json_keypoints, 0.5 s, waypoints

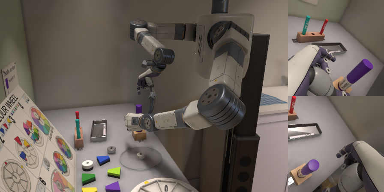R 376 -19 223, 0 0 -100, 68 -73 0, 55, tips 15 -1 124, 15 94 125, 6 43 74, -10 41 66, -22 39 59. L 417 77 130, -13 -89 -44, -99 15 0, 55, tips 15 1 124, 15 -94 126, 6 -44 74, -10 -40 66, -21 -39 59. Camera 386 1118 568, 0 -95 -30, -100 0 0
{"right": {"points": [375.2, -19.1, 343.5, 350.2, 8.4, 223.4, 401.0, -46.1, 223.5], "thumb": [14.9, -0.9, 124.1], "index": [14.6, 93.8, 125.5], "middle": [5.9, 43.3, 74.2], "ring": [-10.1, 40.5, 66.2], "little": [-21.8, 39.4, 59.1]}, "left": {"points": [433.1, 183.6, 182.2, 380.1, 82.4, 129.7, 454.5, 71.4, 129.7], "thumb": [15.0, 1.0, 124.4], "index": [15.1, -94.5, 125.8], "middle": [5.7, -43.9, 74.5], "ring": [-10.0, -40.0, 65.8], "little": [-21.1, -38.6, 59.3]}}

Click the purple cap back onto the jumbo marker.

{"done": true}
